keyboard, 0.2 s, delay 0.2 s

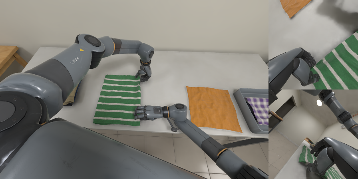R 29 651 225, -67 74 3, -74 -67 3, 32, tips 17 23 123, 26 71 125, 6 71 124, -15 71 121. L 37 649 510, -59 81 4, -81 -59 4, 32, tips 17 -22 123, 26 -71 124, 6 -71 125, -15 -71 121. Base. Head 21 57. Camera 1487, 0 84 54, 100 0 0

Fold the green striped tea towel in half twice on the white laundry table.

R> d3 r1 L> d3 r2
